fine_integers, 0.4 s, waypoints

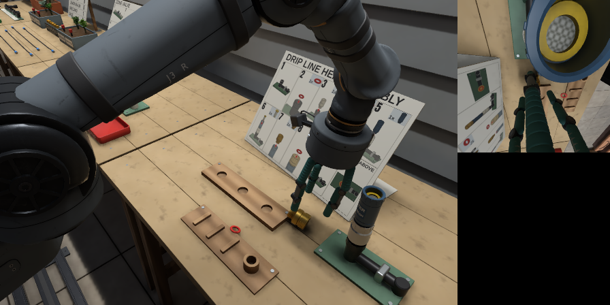R 528 -301 85, 0 14 -99, -90 -44 -6, 64. Base. Camera 45 -420 557, 67 46 -59, 55 -83 -2
52776,-30115,8528,-25664,15933,1185,6373,0,0,0

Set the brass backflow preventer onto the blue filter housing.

52884,-29838,6546,-25378,16212,1136,6370,-21,-6,4
